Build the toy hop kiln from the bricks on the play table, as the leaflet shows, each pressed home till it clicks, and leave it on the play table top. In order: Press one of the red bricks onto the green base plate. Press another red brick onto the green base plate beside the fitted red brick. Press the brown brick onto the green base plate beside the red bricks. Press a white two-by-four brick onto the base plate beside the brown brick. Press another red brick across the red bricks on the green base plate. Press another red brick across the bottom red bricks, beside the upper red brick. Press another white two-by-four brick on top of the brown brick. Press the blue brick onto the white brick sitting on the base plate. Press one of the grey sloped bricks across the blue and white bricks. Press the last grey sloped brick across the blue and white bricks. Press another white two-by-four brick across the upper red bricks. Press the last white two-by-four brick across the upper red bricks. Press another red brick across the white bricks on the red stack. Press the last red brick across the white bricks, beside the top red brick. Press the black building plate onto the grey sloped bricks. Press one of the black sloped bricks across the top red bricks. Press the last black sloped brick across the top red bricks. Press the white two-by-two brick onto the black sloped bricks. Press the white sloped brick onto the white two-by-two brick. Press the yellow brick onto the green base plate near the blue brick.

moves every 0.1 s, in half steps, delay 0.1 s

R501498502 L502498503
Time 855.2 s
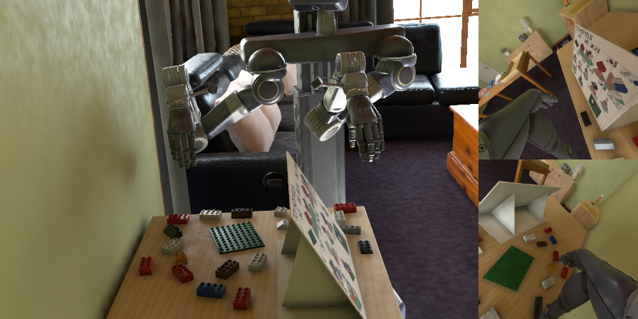C520 R454641657500600500512500401096t515488623i521606624m504606625r487607622l472604602e449647732 L568636632500600500488500599096t515512623i521394624m504394625r487393622l472396602e555638712

R502494503 L501496502
R502486503e500488500 L501486502e500488500
R501474502e503476501 L502474503e500474500
R501462502e503464501 L502462503e501464502
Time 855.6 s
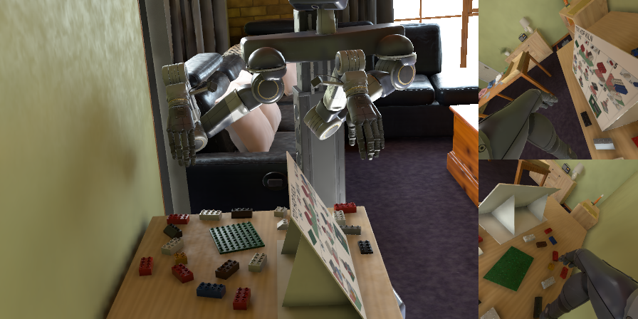C520 R454639657500600500512500401096t515488623i521606624m504606625r487607622l472604602e449646732 L568635632500600500488500599096t515512623i521394624m504394625r487393622l472396602e555637712

R504454502e499456498 L502454503e500456500
R504444502e495450496 L503446501e499450496
R502446503e495452496 L501448502e499452496
R501458502e500460500 L501458502e500458500
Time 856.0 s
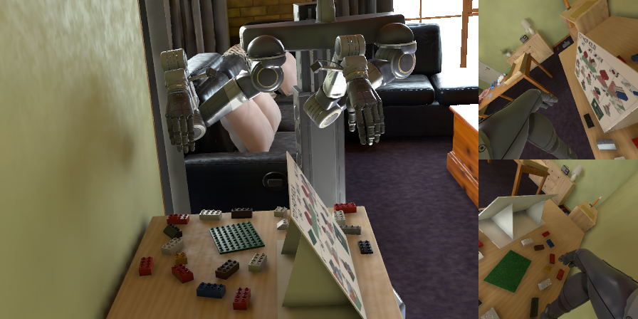C520 R454628657500600500512500401096t515488623i521606624m504606625r487607622l472604602e448636732 L568623632500600500488500599096t515512623i521394624m504394625r487393622l472396602e555627711

R501458502e500460500 L502458503e500458500
R501456502e500458500 L502456503e500458500
R502456503e500458500 L502456503e500458500
R502458503e500460500 L502460503e500460500
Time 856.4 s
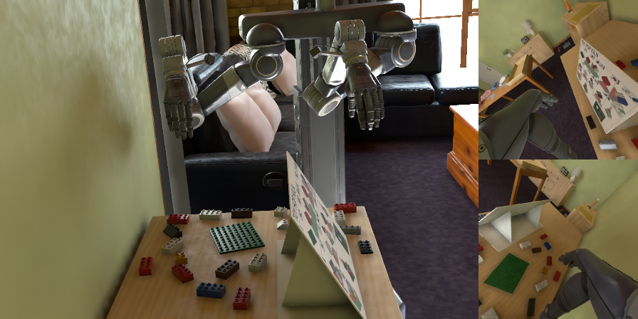C520 R454618657500600500512500401096t515488623i521606624m504606625r487607622l472604602e448627732 L568614632500600500488500599096t515512623i521394624m504394625r487393622l472396602e555618711

R501458502e500462500 L501460502e500460500
R501460502e502462499 L501460502e500460500
R502460503e501462502 L502460503e500460500
R502460503e501462502 L502462503e500462500
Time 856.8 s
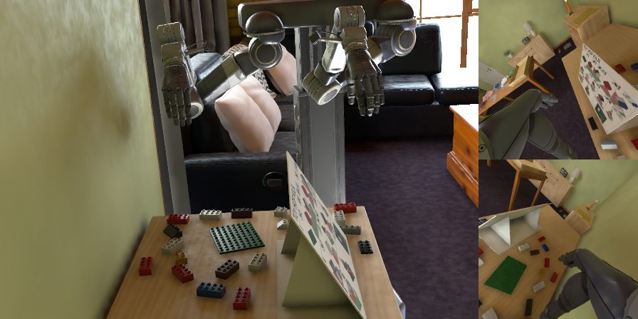C520 R454609657500600500512500401096t515488623i521606624m504606625r487607622l472604602e448618731 L568605632500600500488500599096t515512623i521394624m504394625r487393622l472396602e555608711

R502458503e500460500 L502460503e500460500
R501460502e502462499 L502460503e500460500
R501466502e504466502 L502466503e501466502
R502478503e505476504 L501478502e502476503
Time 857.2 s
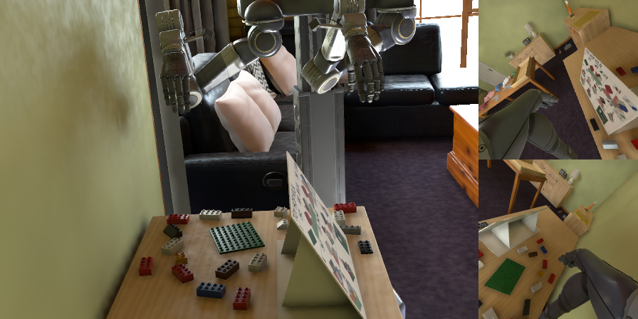C520 R454601657500600500512500401096t515488623i521606624m504606625r487607622l472604602e448609732 L568596633500600500488500599096t515512623i521394624m504394625r487393622l472396602e555600711

R502490503 Le499488503
hold
hold
hold
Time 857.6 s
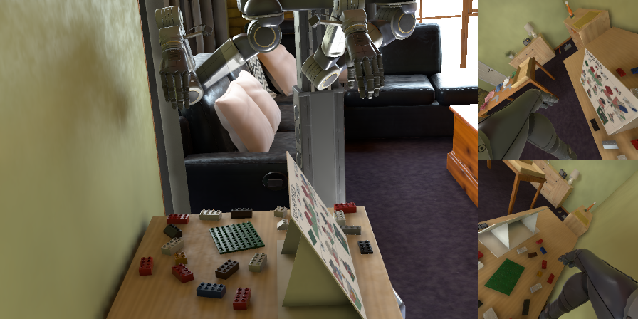C520 R454599657500600500512500401096t515488623i521606624m504606625r487607622l472604602e449606732 L568595632500600500488500599096t515512623i521394624m504394625r487393622l472396602e555597712

hold
hold
L501494502498500501500
L499486498495502503500
L494476492492504506500e507498485
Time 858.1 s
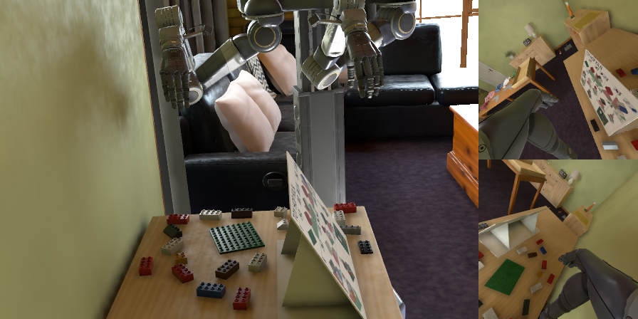C520 R454599657500600500512500401096t515488623i521606624m504606625r487607622l472604602e449606732 L568594632500600500488500599096t515512623i521394624m504394625r487393622l472396602e555597712

L491464487490504507500e513500476
L489454484487506509500e514498471
L483444483484508511500e514496468
L479434483479510512500e520494462
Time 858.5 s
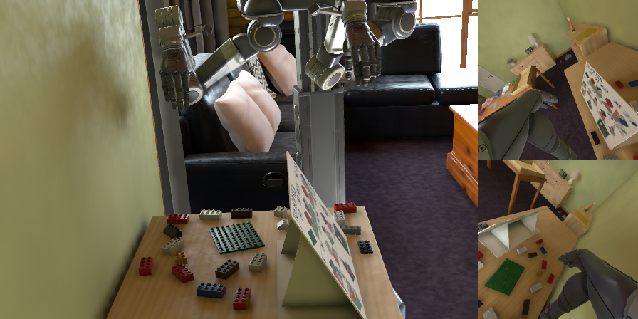C520 R454599657500600500512500401096t515488623i521606624m504606625r487607622l472604602e449606732 L565586628493599491492509599096t515512623i521394624m504394625r487393622l472396602e557596708

L474424484477514513500e525494459
L472420488476518511500e529492453
L471418493477520509500e534492450
L468420500477520506500e540490448
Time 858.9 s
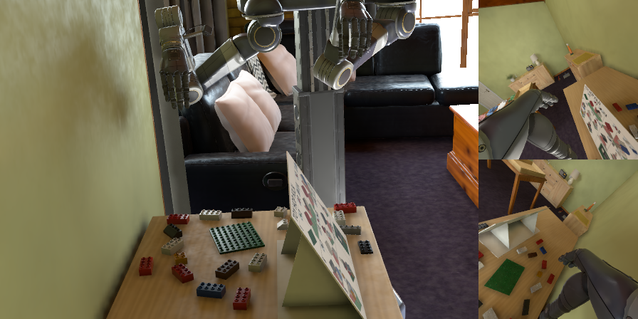C520 R454599657500600500512500401096t515488623i521606624m504606625r487607622l472604602e449606732 L558569624484595475502525597096t515512623i521394624m504394625r487393622l472396602e562595698

L464426508478524503500e545492449
L461438515480526499500e553490446
L460454520484528494500e559486445
L463472523489528491500e564488448
